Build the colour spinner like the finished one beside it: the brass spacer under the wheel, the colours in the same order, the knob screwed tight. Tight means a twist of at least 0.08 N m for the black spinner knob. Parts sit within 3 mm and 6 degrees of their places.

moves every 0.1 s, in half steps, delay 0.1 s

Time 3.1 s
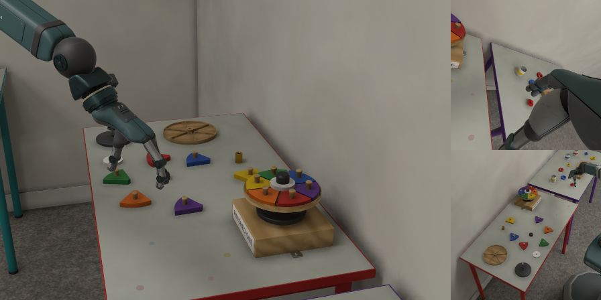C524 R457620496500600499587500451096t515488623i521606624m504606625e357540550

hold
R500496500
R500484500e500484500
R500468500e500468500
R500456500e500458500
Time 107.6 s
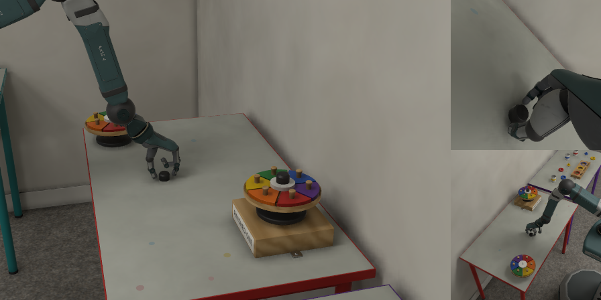C524 R456684622500600500595500533025t516518625i515573625m506544574e402548599

Rt500504500i500495500
Rt500505500i500495500
Rt500505500i500495500
Rt500505500i500495500
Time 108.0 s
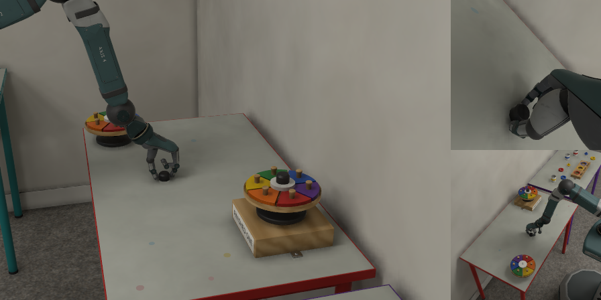C524 R456684622500600500595500533018t516523625i515568626m506544574e402548599

Rt499503499i500497499
Rt500506498i501493498m500500498
Rt501510497i502489497m500500497
Ri501490497m500500497
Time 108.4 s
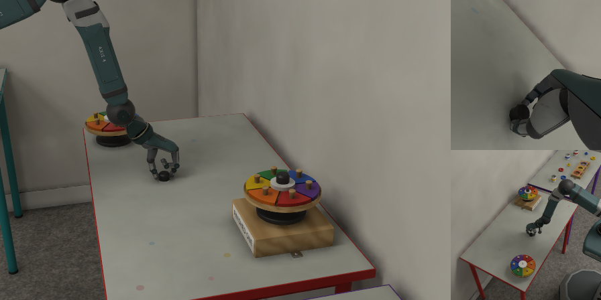C524 R456684622500600500595500533016t515524624i515567625m506544574e402548599

R500498500t501511498i501490497m500500497
R500490500m500500497
R499482501m500500497
R492470511500496500500
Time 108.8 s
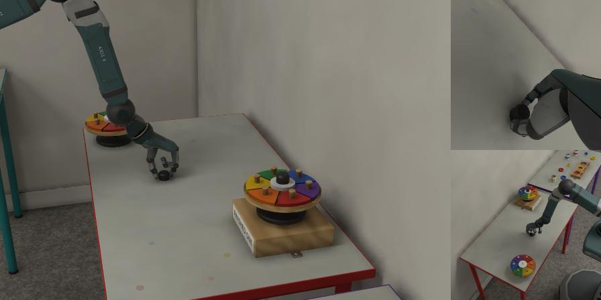C524 R456683622500600500595500533015t515524624i515566625m506544570e402547599

R482462524500492500500m500500497
R469458542500488500500
R459458558500486500500
R452460571500482500500m500500497
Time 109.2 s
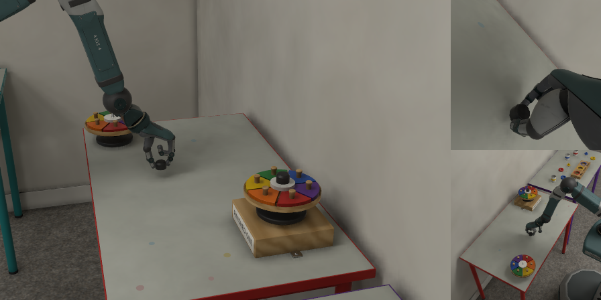C524 R452676627500600500593500537015t515525624i515566625m506544566e397541601

R445462578500480500500
R443464582500480500500
R442466583501478501500m500501498
R442468586500478500500
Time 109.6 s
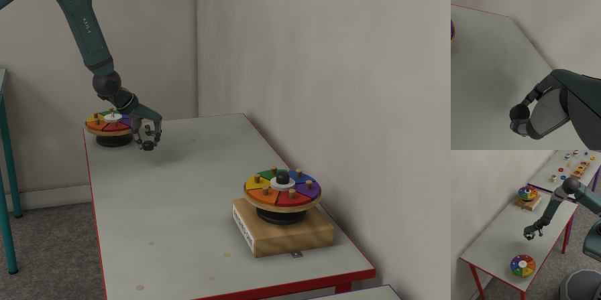C524 R441668642500600500587500550015t515525624i515566625m506544564e388534608

R439472586500478500500
R439474586501478501500
R439474586501478501500
R438474588501478501500
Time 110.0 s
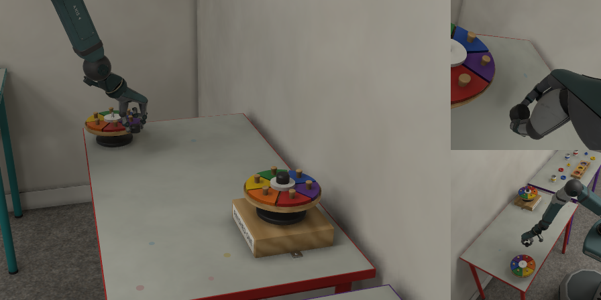C524 R430661660500600500577500563016t515525624i515566625m506545562e380530615

R438476588500478500500
R441478585500480500500
R443482579501482501500
R450490569501484501500
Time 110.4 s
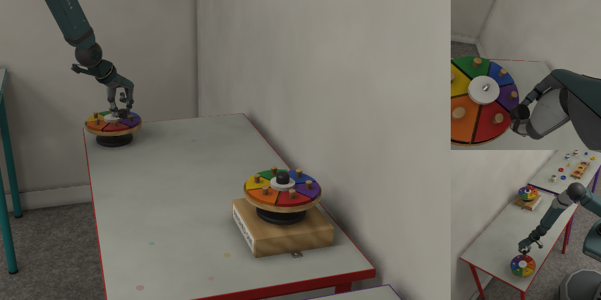C524 R418656678500600500566500575016t515525624i515566625m506545562e371528621

R459496558500486500500
R472506540500490500500
R482512521
R492510508
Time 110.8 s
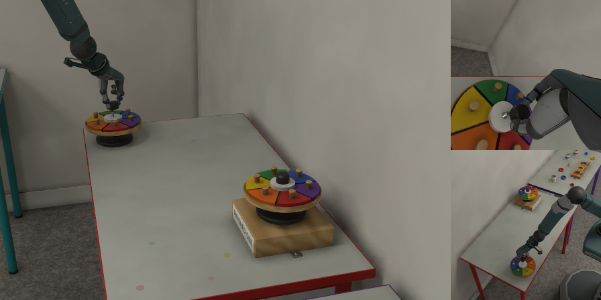C524 R410656690500600500559500581016t515525624i515566625m506545562e367529626

R497504503
hold
hold
R499504501500500500500
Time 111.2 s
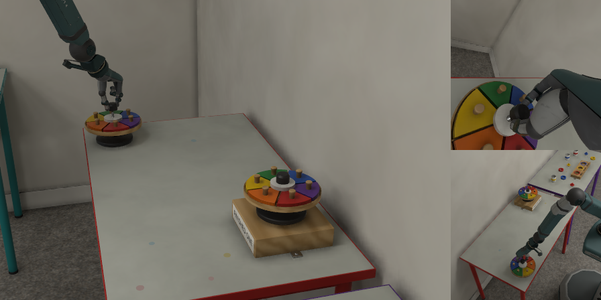C524 R409657691500600500558500581016t515525624i515566625m506545562e367530627

R499508501
R500514500
R499520499
R499520499
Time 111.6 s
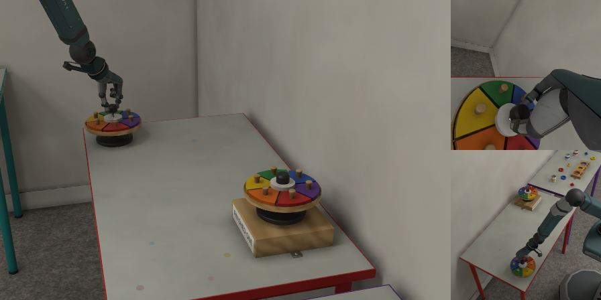C524 R408659691500600500558500581016t515525624i515566625m506545562e368531628

R500514500
R500506500
hold
hold
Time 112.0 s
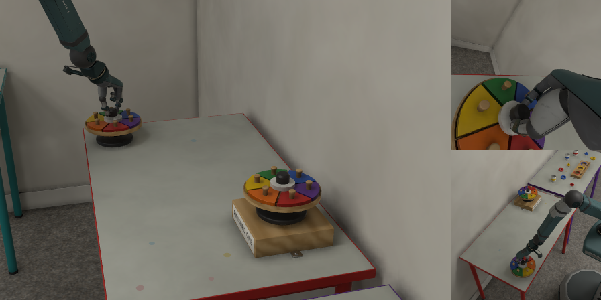C524 R408662691500600500558500581016t515525624i515566625m506545562e369533629

R484500507500496500500t501505499i500495499
R470498513500494500500t500499500i500499500
R466498506500494500500t501497500i500502500
R477500489t500495500i500505500
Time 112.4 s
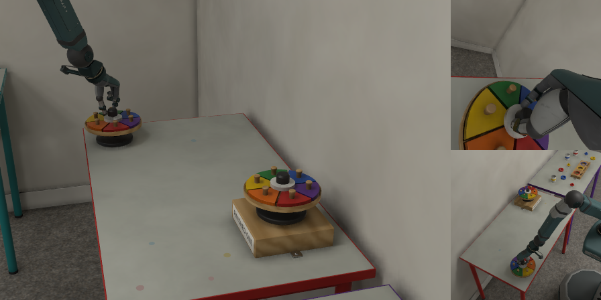C524 R405662693500600500556500583014t515526624i515565625m506545562e367533630

R521500465500508500500i500506500m500499504
R561500456500516500500t500498500m500498507
R564502479
R540500517m500500504
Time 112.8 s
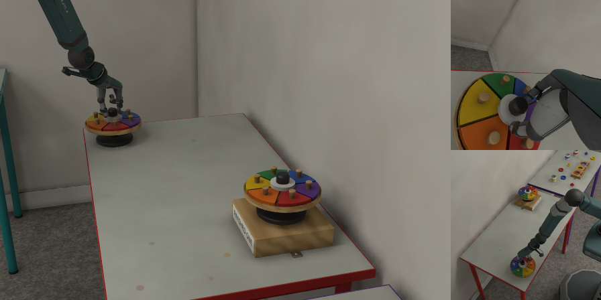C524 R412662687500600500561500579022t515521624i515573625m506543568e370533627

R487498547500492500500m500501503
R442500552500484500500m500501504
R438500517
R463500477t503505500
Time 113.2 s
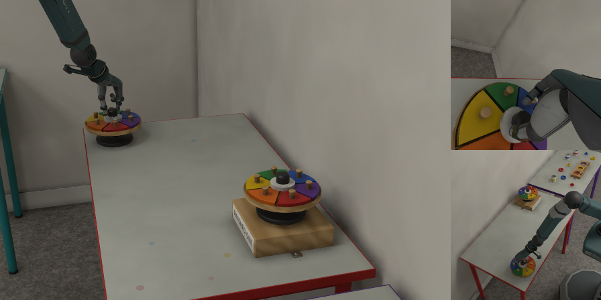C524 R406662695500600500555500583024t514518624i515572625m506544572e368534630

R516500451500508500500t501502500m500500501
R559500449500516500500m500500501
R562502480
R538500518m500500501
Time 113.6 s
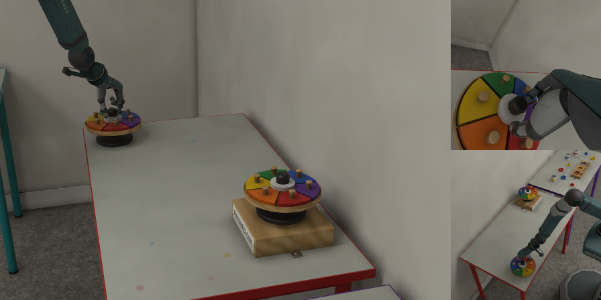C524 R412662687500600500561500579022t515521624i515573625m506544573e370533627

R486498548500492500500i500499500
R443500551500486500500
R438498517500488500500
R462500479500496500500t503505500
